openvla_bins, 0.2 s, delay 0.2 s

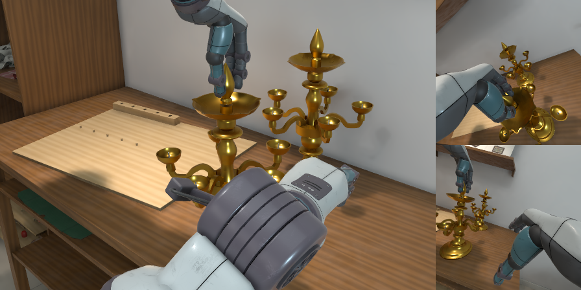R 106 109 675, 5 56 83, 64 -66 40, 119, tips 21 -14 152, 30 130 154, 6 130 155. L 16 -114 932, 4 90 43, -43 41 -81, 27, tips 21 -31 153, 34 -78 155, 9 -80 155. Base. Camera 664, -3 -91 -42

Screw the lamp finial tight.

128 128 128 128 128 128 255 128 128 128 128 128 128 128 128 128 128 128 128 130 175 150 18 128 124 127 128 129 127 128 130 127 128 128 128
